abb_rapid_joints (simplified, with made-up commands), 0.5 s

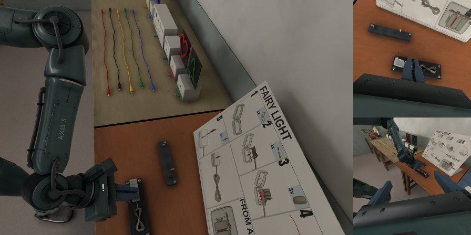R joints 5 40 17 127 -75 82 -51, 373 -196 1070, 28 90 -35, 95 -22 21, 110. L joints 86 18 -118 98 38 -81 -59, 534 108 859, 65 28 -70, 39 -92 0, 4. Torso joints 404. Base. Camera 606 -29 1390, 0 61 -79, 98 15 12
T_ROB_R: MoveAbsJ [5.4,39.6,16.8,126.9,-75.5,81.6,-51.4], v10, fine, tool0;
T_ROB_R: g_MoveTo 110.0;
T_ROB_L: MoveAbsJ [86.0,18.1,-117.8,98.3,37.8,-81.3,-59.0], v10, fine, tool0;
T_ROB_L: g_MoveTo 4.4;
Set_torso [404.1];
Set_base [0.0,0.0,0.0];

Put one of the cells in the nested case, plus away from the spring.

T_ROB_L: MoveAbsJ [84.3,17.5,-118.5,96.4,36.4,-80.2,-58.4], v40, fine, tool0;
T_ROB_L: g_MoveTo 0.0;
Set_base [0.1,0.0,0.0];
